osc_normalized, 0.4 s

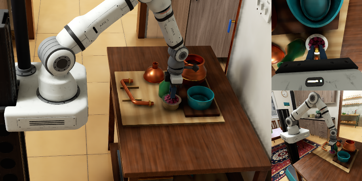R 558 186 82, -1 0 -100, 0 -100 0, 17. Base. Camera 131 -1398 1263, 13 80 -58, 99 -12 6

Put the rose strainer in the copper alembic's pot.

[0.003, 0.001, 0.135, 0.000, 0.000, 0.000, 0.99, 0.000, 0.000, 0.000]
